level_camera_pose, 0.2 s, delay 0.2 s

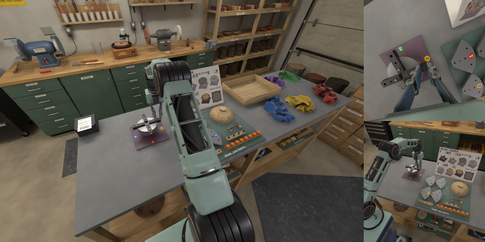R -149 593 680, 0 100 0, 96 0 27, 20. Base. Camera 716, 0 68 73, 100 0 0
R463648420500600500596500527020 B500500500

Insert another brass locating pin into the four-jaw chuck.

R469641415500600500596500527022
